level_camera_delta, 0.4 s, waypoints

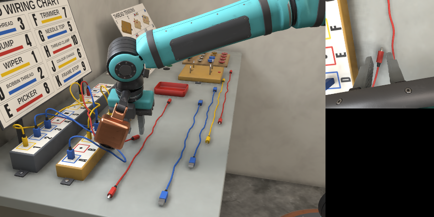R -75 416 788, 4 96 28, 99 0 -15, 26. Base. Camera 455, 0 41 91, 100 0 0

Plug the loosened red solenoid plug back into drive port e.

R498524498497508500500 B500500500
